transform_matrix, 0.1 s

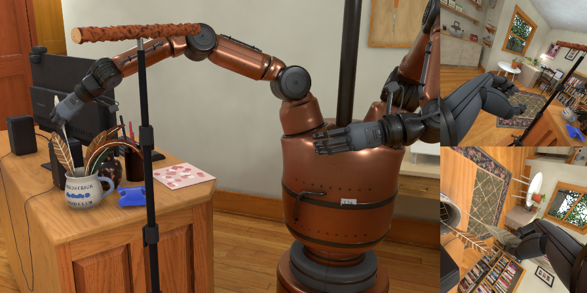R 440 -768 285, -29 -73 -62, 96 -19 -23, 0, tips 13 33 104, 17 45 105, 3 42 105, -11 39 102. L 544 21 351, -26 -92 -29, -96 28 -5, 28, tips 13 -21 103, 18 -61 105, 3 -63 105, -10 -66 102. Camera 1413 154 598, -88 -37 -30, -38 92 -1
right matrix: -0.046 0.956 -0.291 0.440 0.662 -0.189 -0.725 -0.768 -0.748 -0.226 -0.624 0.285; gripper: 0.000; thumb: 0.013 0.033 0.104; index: 0.017 0.045 0.105; middle: 0.003 0.042 0.105; ring: -0.011 0.039 0.102
left matrix: -0.125 -0.959 -0.256 0.544 -0.270 0.281 -0.921 0.021 0.955 -0.046 -0.294 0.351; gripper: 0.028; thumb: 0.013 -0.021 0.103; index: 0.018 -0.061 0.105; middle: 0.003 -0.063 0.105; ring: -0.010 -0.066 0.102

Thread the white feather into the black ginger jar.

right matrix: -0.105 0.984 -0.145 0.446 0.675 -0.037 -0.737 -0.736 -0.731 -0.175 -0.660 0.286; thumb: 0.013 0.044 0.100; index: 0.017 0.037 0.102; middle: 0.003 0.038 0.103; ring: -0.010 0.037 0.101
left matrix: -0.180 -0.929 -0.325 0.534 -0.296 0.366 -0.882 -0.002 0.938 -0.062 -0.341 0.352; gripper: 0.040; thumb: 0.013 -0.013 0.104; index: 0.018 -0.066 0.105; middle: 0.003 -0.065 0.105
